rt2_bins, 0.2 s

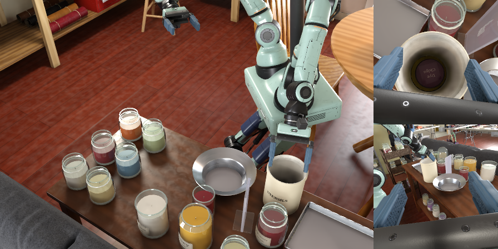R 319 -67 350, -21 97 -7, 97 22 7, 94. L 115 539 180, 28 58 -77, 90 -44 -1, 94. Camera 546 1302 1090, -12 -74 -66, -98 18 -3

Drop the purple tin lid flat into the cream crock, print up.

0 128 128 128 128 128 128 0 128 128 128 128 128 128 0
